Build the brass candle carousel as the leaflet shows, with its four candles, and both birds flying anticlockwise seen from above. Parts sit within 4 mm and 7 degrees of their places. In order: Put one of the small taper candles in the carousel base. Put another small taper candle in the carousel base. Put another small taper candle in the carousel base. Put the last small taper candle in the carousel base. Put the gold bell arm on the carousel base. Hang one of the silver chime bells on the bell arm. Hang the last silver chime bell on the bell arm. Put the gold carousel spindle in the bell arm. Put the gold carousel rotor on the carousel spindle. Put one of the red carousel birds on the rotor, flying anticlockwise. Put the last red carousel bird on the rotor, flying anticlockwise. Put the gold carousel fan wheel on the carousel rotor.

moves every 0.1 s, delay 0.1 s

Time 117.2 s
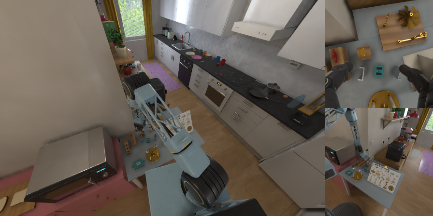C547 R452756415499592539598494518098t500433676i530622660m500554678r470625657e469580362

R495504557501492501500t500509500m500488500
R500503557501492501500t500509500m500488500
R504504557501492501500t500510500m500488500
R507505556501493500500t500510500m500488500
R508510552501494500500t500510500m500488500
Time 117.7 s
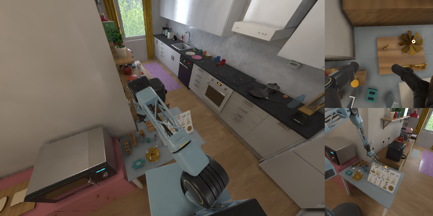C547 R450759444493592539594494533068t500445676i530622660m500537678r470625657e471590368

R508514544501495501500t500510500m500489500
R507519534501496501500t500511500m500495500
R505520522501497501500t500512500m500496500
R503518510t500512500
R501513503t500512500m500498500
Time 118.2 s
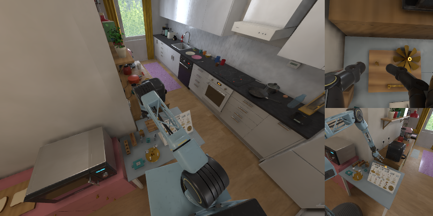C547 R453767461490592539591493540042t500460676i530622660m500525678r470625657e475604375

Rt500512500
Rt500502499i500502498m500495499r500498501
R500500500t500501500i500503497m500499500r500499500
Rt500502500r500501500
Rt500502500i500503497m500499500
R500505499t500501500m500499500
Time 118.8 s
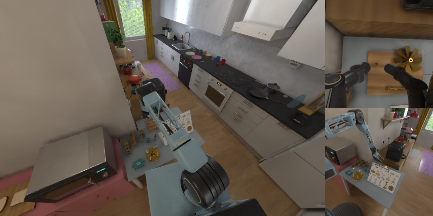C547 R454769462489591540592494540029t500470676i530621660m500522678r470623657e477607378

R500511499t500503500m500496500
R500518498t500505500
R500522499i500504496
R501528498t500505500
R502533498t500505500
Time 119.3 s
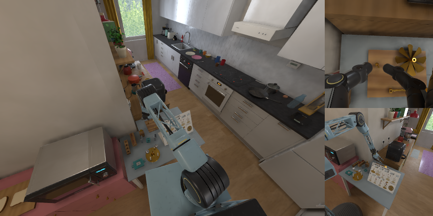C547 R454776462489591539592494540021t500474676i530620661m500519678r470625657e478612379

R501533499t500503499i500504496m500495498r500499501
R500529500t500507498i500501499m500487496r500495505
R500523500t500502500i500505496m500500501r500500501
R500518500t500503499i500504496m500498499r500499501
R500512500t500499501m500507502r500502498
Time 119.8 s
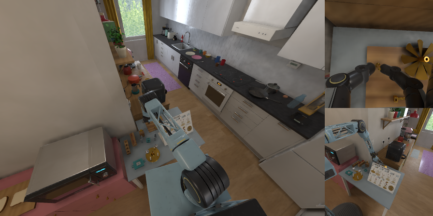C547 R454791461489591539592494540007t500481675i530619662m500511676r470623659e478626380

R500508500i500505496
Ri500505496r500504496
hold
Ri500504497
Rr500504496
